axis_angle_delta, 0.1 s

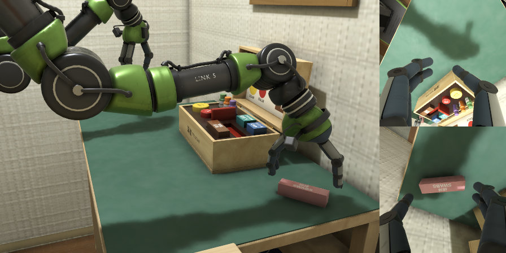R 706 -268 60, 16 10 -98, -61 79 -2, 114, tips 0 -66 146, 12 64 147, -12 65 147. L 476 260 192, 0 0 -100, 82 58 0, 36, tips 0 27 145, 12 -26 146, -12 -26 146. Base. Camera 268 -795 397, 32 89 -34, 94 -34 0

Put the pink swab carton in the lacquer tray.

right position: 0.1 0.0 -1.2; gripper: 11.4; thumb: 0.0 0.0 0.0; index: 0.0 0.0 0.0; middle: 0.0 0.0 0.0
left position: 0.0 0.0 0.0; rotation: -1.00 0.05 0.03 0.1; gripper: 3.7; thumb: 0.0 0.0 0.0; index: 0.0 0.0 0.0; middle: 0.0 0.0 0.0
base: 0.0 0.0 0.0
